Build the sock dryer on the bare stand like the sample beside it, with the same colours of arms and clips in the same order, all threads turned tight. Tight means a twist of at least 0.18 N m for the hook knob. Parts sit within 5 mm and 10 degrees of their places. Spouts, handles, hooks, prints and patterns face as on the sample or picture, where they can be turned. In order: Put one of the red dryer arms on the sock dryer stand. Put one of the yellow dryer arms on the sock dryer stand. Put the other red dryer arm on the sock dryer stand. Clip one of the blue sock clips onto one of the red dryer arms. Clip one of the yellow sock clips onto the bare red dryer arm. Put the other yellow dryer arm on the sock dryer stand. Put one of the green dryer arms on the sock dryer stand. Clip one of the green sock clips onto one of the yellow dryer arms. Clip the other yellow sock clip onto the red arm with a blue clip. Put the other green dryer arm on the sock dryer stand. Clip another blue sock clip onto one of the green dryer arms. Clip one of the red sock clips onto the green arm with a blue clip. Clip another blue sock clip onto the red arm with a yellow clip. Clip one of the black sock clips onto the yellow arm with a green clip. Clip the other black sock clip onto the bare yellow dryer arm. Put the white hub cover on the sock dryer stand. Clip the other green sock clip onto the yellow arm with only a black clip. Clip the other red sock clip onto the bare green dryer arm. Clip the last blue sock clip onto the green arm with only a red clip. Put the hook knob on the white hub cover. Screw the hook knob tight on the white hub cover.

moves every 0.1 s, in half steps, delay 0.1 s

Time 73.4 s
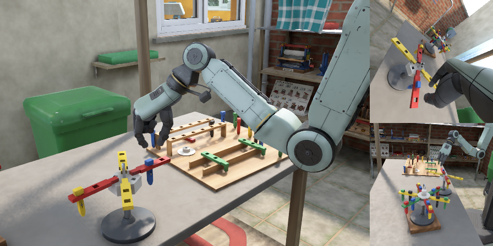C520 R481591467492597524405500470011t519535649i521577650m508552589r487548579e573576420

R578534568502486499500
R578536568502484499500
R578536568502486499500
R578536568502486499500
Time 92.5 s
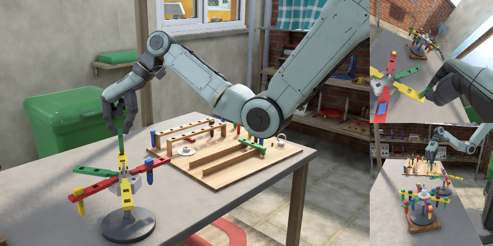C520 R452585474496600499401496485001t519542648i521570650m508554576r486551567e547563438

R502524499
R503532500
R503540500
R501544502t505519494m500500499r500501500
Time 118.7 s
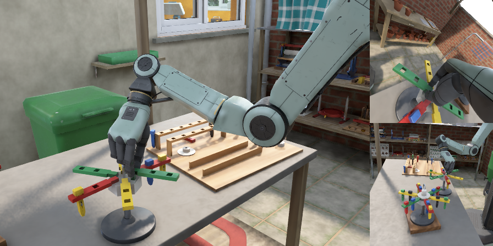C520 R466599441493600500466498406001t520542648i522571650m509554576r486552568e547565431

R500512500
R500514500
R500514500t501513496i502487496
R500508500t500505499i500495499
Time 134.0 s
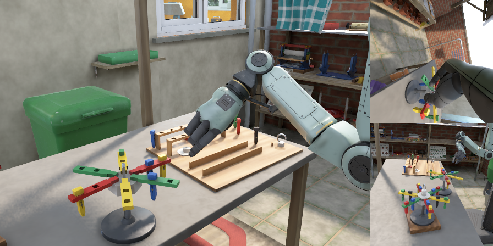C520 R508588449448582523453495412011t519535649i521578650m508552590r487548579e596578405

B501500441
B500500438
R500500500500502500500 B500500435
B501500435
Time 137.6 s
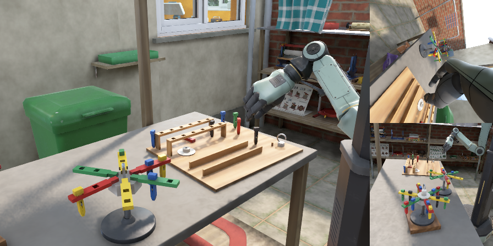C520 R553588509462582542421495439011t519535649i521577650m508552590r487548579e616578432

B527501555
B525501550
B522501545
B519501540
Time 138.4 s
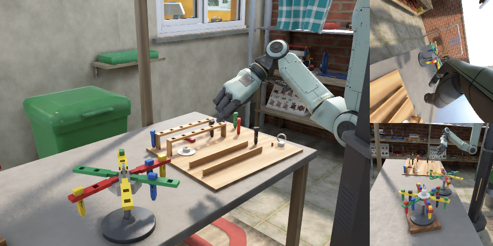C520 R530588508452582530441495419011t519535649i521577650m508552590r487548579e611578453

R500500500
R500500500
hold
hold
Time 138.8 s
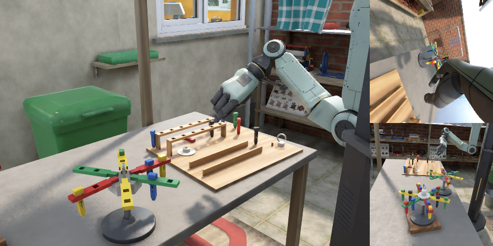C520 R528588508451582529443495418011t519535649i521577650m508552590r487548579e611578454

hold
hold
hold
R500508500e500508500
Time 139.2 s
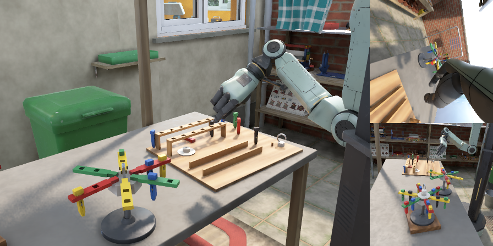C520 R528588508451582529443495418011t519535649i521577650m508552590r487548579e611578454

R500522500e500522500
R500536500e502536499
R500548500e502540496
R500548500e502540496
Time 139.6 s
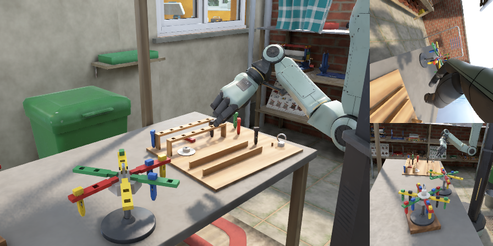C520 R528593508451582529443495418011t519535649i521577650m508552590r487548579e611583454

R500544500e502540499
R501540502e500540500
R501534502e498540501
R500522500e497538505
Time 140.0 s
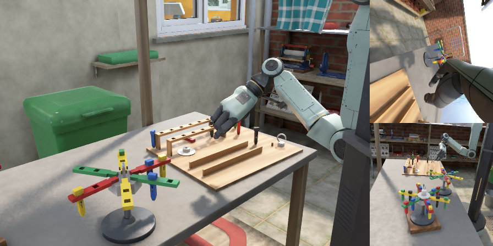C520 R528603508451582529443495418010t519535649i521577650m508552590r487548579e611592453

hold
hold
hold
hold
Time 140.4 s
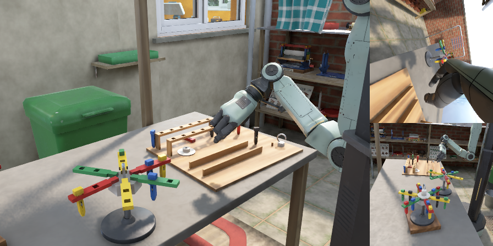C520 R528606508451582529443495418010t519535649i521577650m508552590r487548579e611597454

hold
R501488502
R502474506500502500500
R508464528499510498500
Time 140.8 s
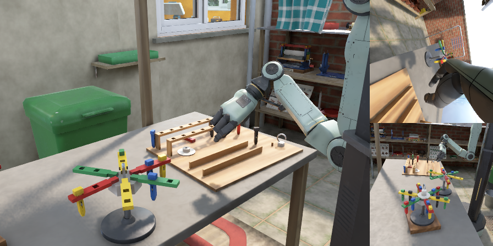C520 R528604508451582529443495418010t519535649i521577650m508552590r487548579e610596455

R517462554497518497500
R523474577499526496500
R526490590499530496500
R527502595498532494500
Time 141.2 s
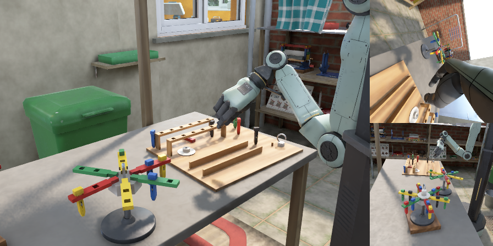C520 R534598525459584536428495430010t519535649i521577650m508552590r487548579e606596464

R527508595498532494500
R527510595499532496500
R527510597499532496500
R527510597498532494500
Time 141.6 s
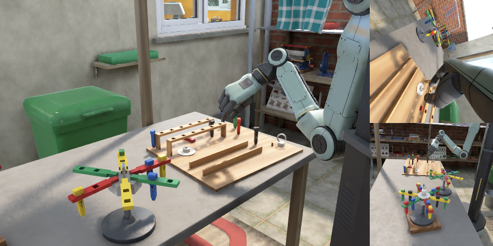C520 R540599543470586541415496447010t519535649i521577650m508552590r487548579e605595470

R529510596498534494500
R529510596499532496500
R526510596497532497500
R526510596497532497500
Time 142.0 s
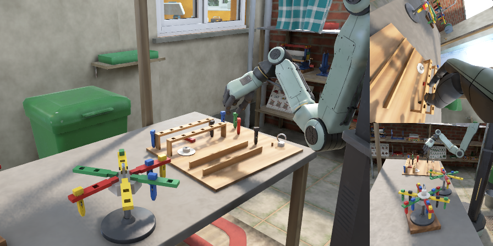C520 R548602568485588544404498472010t519535649i521577650m508552590r487548579e603592483

R527512597497532497500
R529516596497532497500
R526522593497532497500
R524534582497528497500
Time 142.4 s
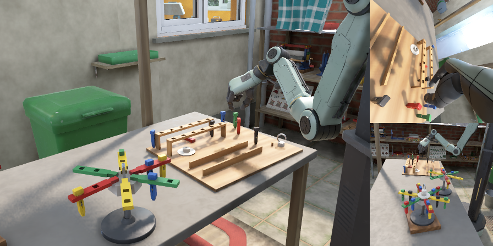C520 R554605587496590543400499493010t519535649i521577650m508552590r487548579e602590492

R519544565499522498500
R511542538502512499500
R503530513502504499500
R498518501
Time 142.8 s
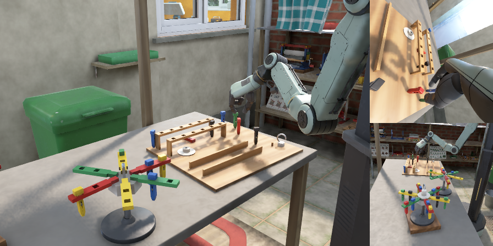C520 R558613599503591542400500507010t519535649i521577650m508552590r487548579e602587498

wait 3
R500500500
hold
hold
R500508500500498500500
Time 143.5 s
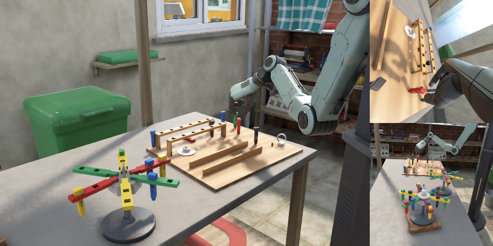C520 R558614599503591542400500507010t519535649i521577650m508552590r487548579e602587497

R498516501500494500500
R498524501500492500500
R500526500500494500500t501503500i500498500
R500524500t501506500i501494500
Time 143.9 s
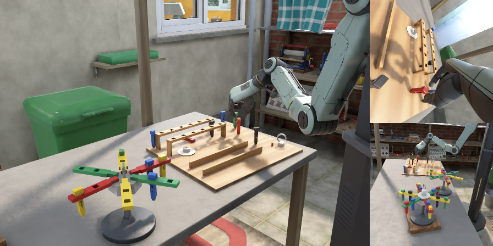C520 R558618599501591542400500503010t519535649i521577650m508552590r487548579e602587497

R500518500
R500510500t500505500i500494500
Rt500505500i500494500
Rt500504499i500495499
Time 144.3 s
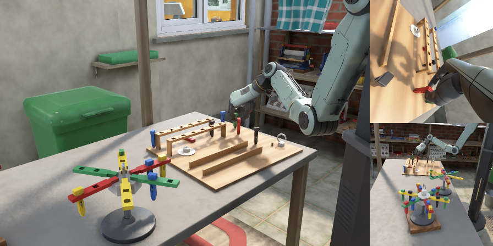C520 R558622599501591542400500502003t520540649i521572651m508552590r487548579e603588496

Rt501512496i502488496m500500497r500501497
Rt502519493i503482492m500500496r500500496
Rt502521492i503481492
Rt503521492i504479492m500500496r500500497
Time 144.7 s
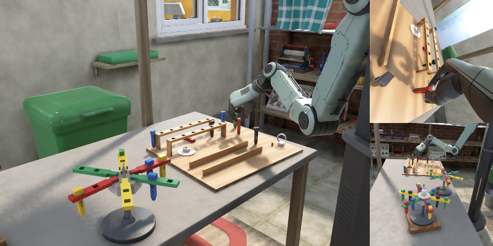C520 R558622599501591542400500502001t519542649i521570650m508552587r487549577e603588496

Rt503521493m500500496r500500497
R499492498t503520493r500500497
R500480497m500500496r500501497
R494464484500496500500m500500496r500501497
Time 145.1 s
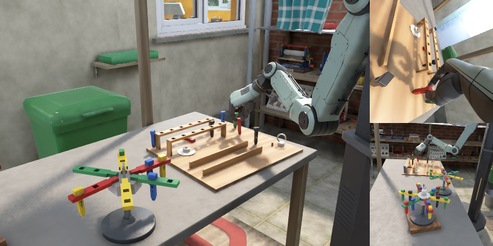C520 R558621599501591542400500502000t519543648i523570650m508553583r487548573e603588496

R485448463500492500500
R477448438500486500500m500500497r500501497
R470458418498482501500t504520493m500501497
R465468409498480501500
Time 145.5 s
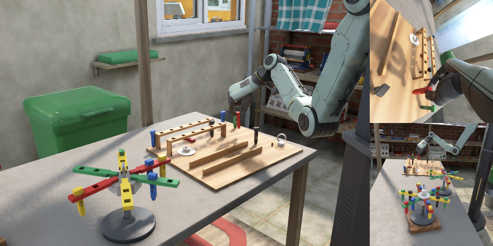C520 R554610588498590543400500494000t519543648i523570650m508553578r487550569e602590492

R463474406498480501500m500501498r500502498
R463478403498480501500
R463480403498478501500
R463480403498478501500
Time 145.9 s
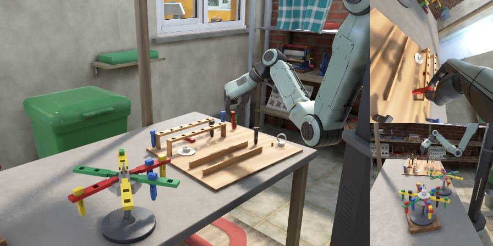C520 R546605570491590542402499481000t519543648i523570650m508554576r486552567e602592484

R463480403498478501500
R463480403498478501500
R463480403497478500500
R463482403496478501500
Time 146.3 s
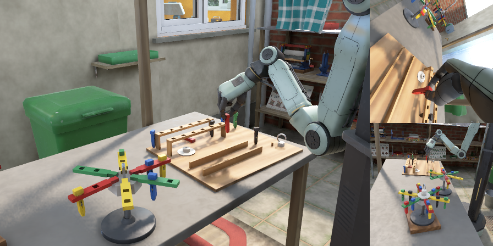C520 R537600549484590540406499465000t519543648i523570650m508554576r486552567e602594475

R461480404497480503500
R461480404498478501500
R463480403498478501500
R463480403497478503500t505520493
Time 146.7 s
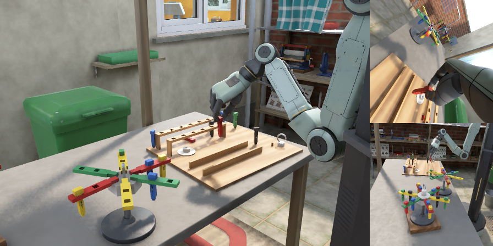C520 R528595527478590537413499451000t519543648i523570650m508554576r486552567e602595469

R461478404497478503500
R461480404497478500500
R463480403497478500500
R464480405497478503500
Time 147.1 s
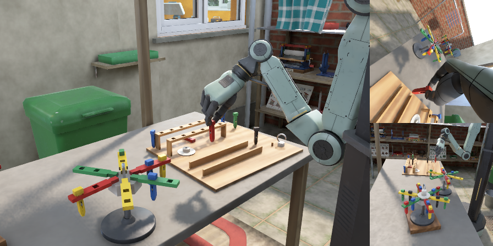C520 R520591506472590532422498438000t520542648i523570650m508554576r486552567e601596465

R461480404497478503500
R461478404497478503500
R461478404496478501500
R461480404497478500500
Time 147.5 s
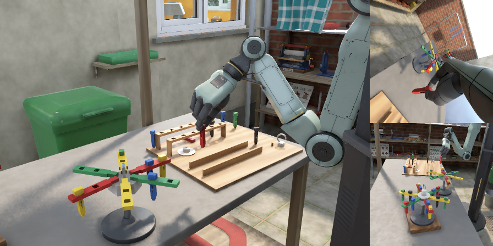C520 R511586485467590527433497426000t520542648i523570650m508554576r486552567e597595464

R461480404498478501500
R461478404497478503500
R463478403496478501500
R461480404496478501500
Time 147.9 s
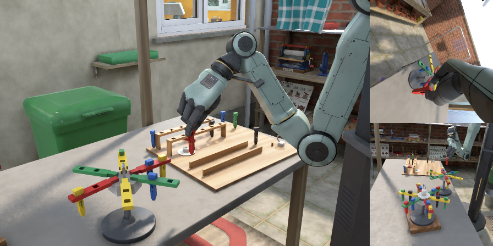C520 R501581461462591520447497415000t520542648i523570650m508554576r486552567e586593462

R460484403498478501500
R463494406498480501500
R466508413496482501500
R474518438496486501500
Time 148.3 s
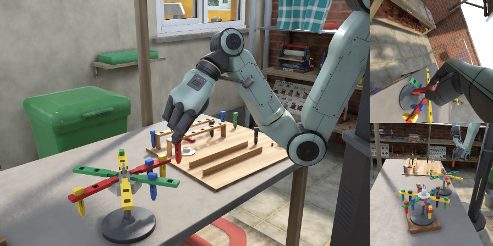C520 R493578442460591514459496409000t520542648i523570650m508554576r486552567e579592459

R486526468498492501500
R495522488498496501500
R500512497t505520493
hold
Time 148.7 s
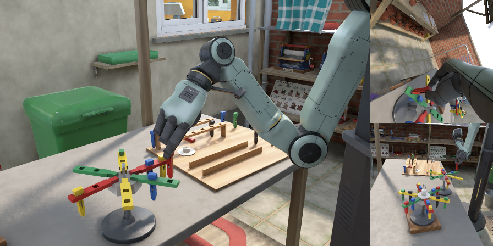C520 R489583433459591510466495406000t520542648i523570650m508554576r486552567e579592456

hold
hold
hold
R498502501498500504500
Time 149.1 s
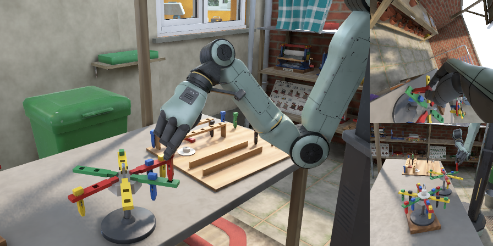C520 R490583433459591510466495406001t521542648i523570650m508554576r486552567e580592456

R498506501498500507500
R500512500
R500518500
R500526500
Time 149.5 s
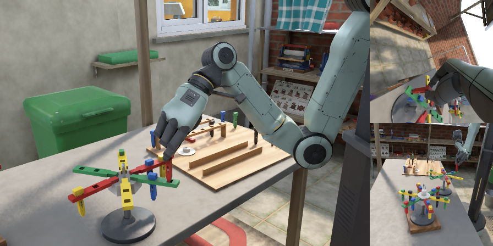C520 R489585433456589509466493406001t521542648i523570650m508554576r486552567e582593457

R500532500
R500550500
R499552498t500520493
R502542499
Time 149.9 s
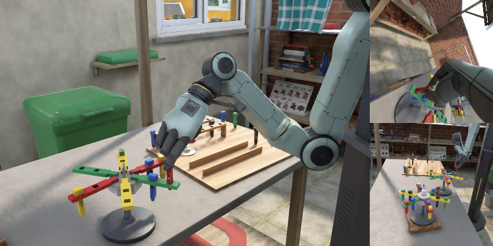C520 R489592433456590509466493406001t521542648i523570650m508554576r486552567e587594456

R502532499t501515495i502484494
R500520500t501505499i500495499
R498512501t502499500i500501500
hold
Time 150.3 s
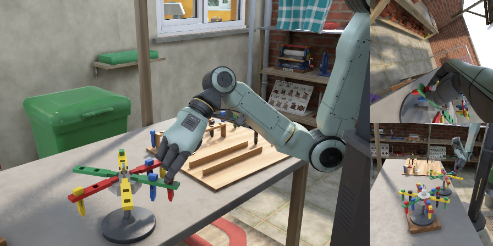C520 R489600433456589509466493406001t519542648i523571651m508554576r486552567e593595456

Rt501499500
Ri500501500
Rt501497500i500503500
Rt500494500i499506500m500499504r500498504
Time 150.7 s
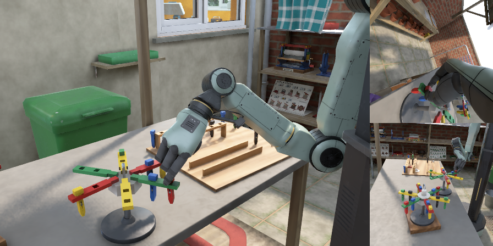C520 R489600433456589509466493406004t520540649i523572651m508554576r486552567e593595456

Rm500499507r500497507
Rt499497500i498503500m500501508r500497509
Rm500501505r500498508
R500490500500502500500m500501504
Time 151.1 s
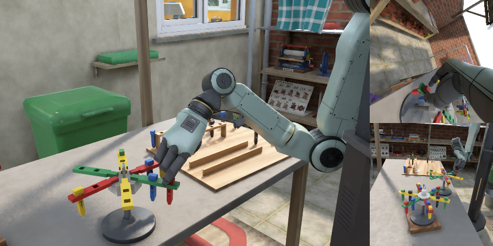C520 R489600433456589509466493406012t520535649i521578651m508554583r487549575e593595456

R501476502r500500503
R508464525500508500500m500500503r500500502
R515458555500520497500
R520470580498528494500m500500502
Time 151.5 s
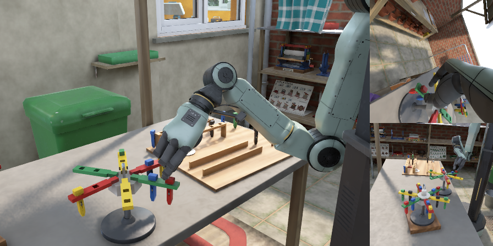C520 R490595435456589511463493407012t520535649i521578651m508554586r487548579e591595457

R525486594496534493500
R525500602498536491500m500499502
R527506603499536493500
R527508603498538494500
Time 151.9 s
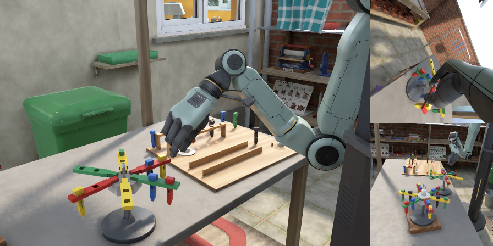C520 R495591456464592518442493419012t520535649i521578651m508554588r487548580e593595459

R527510603496538493500
R525508604496538493500m500500501
R525508604498538494500
R525508604498536494500
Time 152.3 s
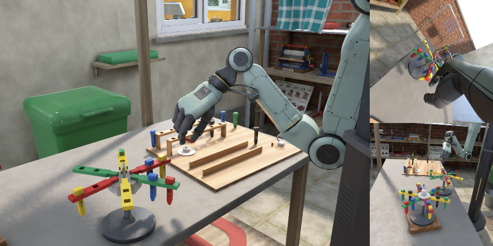C520 R502593479474594523421493439011t520535649i521578651m508553589r487548580e597596461

R525510604496536495500
R526510606496538495500
R526508606496538495500
R526508606496538495500
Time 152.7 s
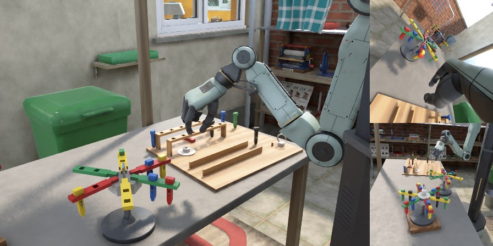C520 R509595502484596525407494463011t520535649i521578651m508553590r487548580e598595464

R525510604495536497500
R525508607495536497500
R526508606495538497500
R526508606495538497500
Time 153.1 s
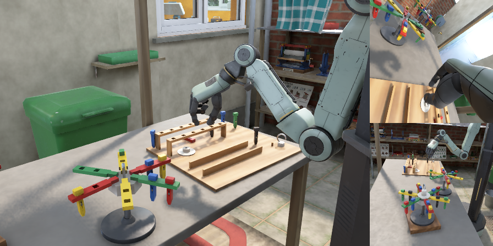C520 R515597525493597522401495491011t520535649i521578651m508553590r487548580e595594471

R528508607496538498500
R526508606494536500500
R526510606494536500500
R528508607494536500500
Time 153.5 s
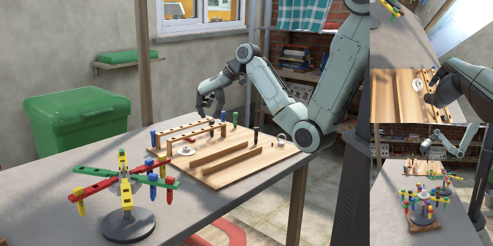C520 R523599551501599517403497523011t520535649i521578651m508553590r487548580e592591482

R526508609496538501500
R528508607496538501500
R528508607496536501500
R528508607497536503500
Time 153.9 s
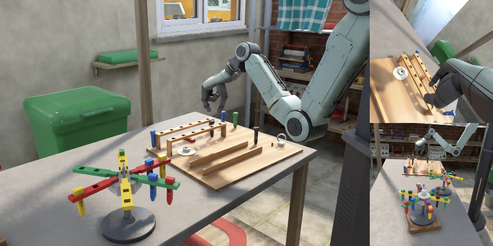C520 R529601575504599510413498549011t520535649i521578651m508553590r487548580e590587494

R528508607495536504500
R528508607495536504500
R528508607497538503500
R529512606497538503500
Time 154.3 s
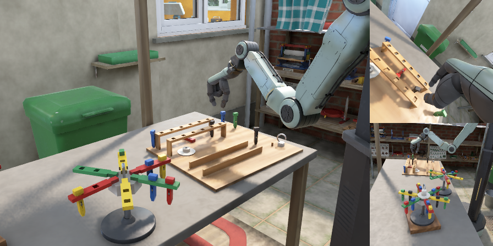C520 R535602595503600505427499569011t520535649i521578651m508553590r487548580e589582504

R528516605497536505500
R526528596498532504500
R523540583500528503500
R514542554501520504500
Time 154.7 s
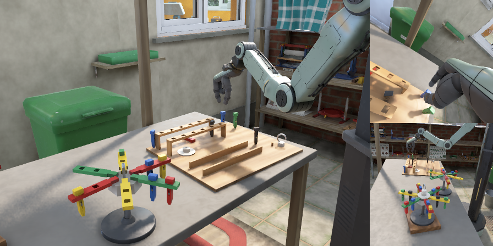C520 R542606617501600500448501586011t520535649i521578651m508553590r487548580e588574516

R507538523
R502524506503502500500
R500510500
hold
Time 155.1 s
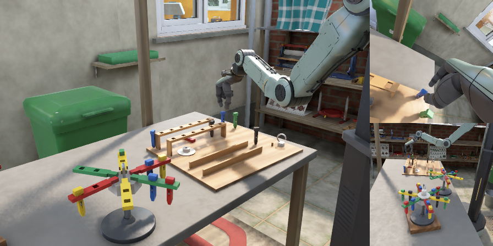C520 R544614625500600500456500590011t520535649i521578651m508553590r487548580e589571519

hold
hold
R499510498500502500500
R499520498500504500500
